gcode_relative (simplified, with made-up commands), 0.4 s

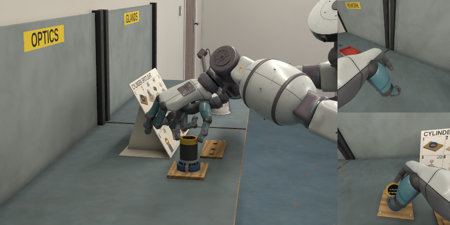R 624 250 123, 1 59 -81, 100 -2 0, 35, tips 22 20 153, 21 96 155, 8 56 79. L 625 532 225, 46 -29 -84, -54 -84 0, 42, tips 21 -15 153, 21 -100 155, 9 -54 93. Base. Camera 149 1928 600, 30 -93 -22, -95 -31 1

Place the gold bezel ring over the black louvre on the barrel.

T1 G91 G1 X0.0 Y0.0 Z0.9 A0.0 B0.0 C0.0 S43.8
T1 M100 (thumb) -0.3 -9.7 0.2
T1 M100 (index) -0.3 8.8 0.2
T1 M100 (middle) 0.0 -1.1 4.0
T2 G91 G1 X0.0 Y0.0 Z0.0 A0.0 B0.0 C0.0 S41.8
